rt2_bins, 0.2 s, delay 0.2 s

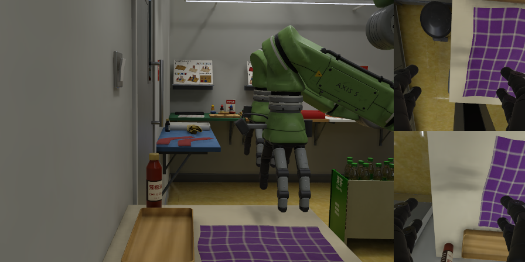R 414 -216 169, 5 -3 -100, -10 99 -3, 121, tips 18 -69 147, 18 68 147, -18 68 147, -18 -68 147. L 429 144 168, 0 0 -100, 6 -100 0, 121, tips 18 68 147, 18 -68 147, -18 -68 147, -18 68 147. Base. Camera 592 873 372, -1 -99 -12, -100 1 1

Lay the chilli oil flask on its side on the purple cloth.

0 143 127 122 107 111 176 70 128 130 128 128 122 128 128 122 128 128 134 128 119 123 122 128 128 153 70 128 126 128 128 134 128 128 134 128 128 122 128 128 128 128
